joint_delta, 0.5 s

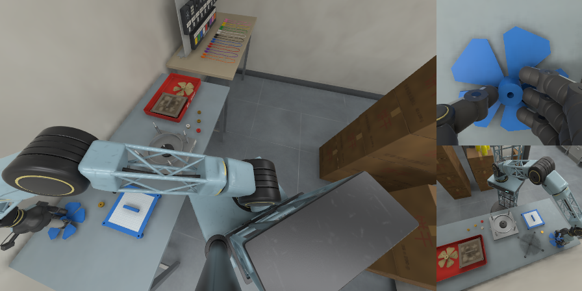R joints -64 60 13 63 -15 57 33, 347 824 38, 2 2 -100, 69 72 3, 30, tips 0 -26 175, 30 21 177, 0 27 178, -30 22 177. Torso joints 491. Camera 0 176 805, 44 -21 -87, -43 -90 0

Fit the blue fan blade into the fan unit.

R507426508496514576489485t500503499i500501500m500492498r500501501
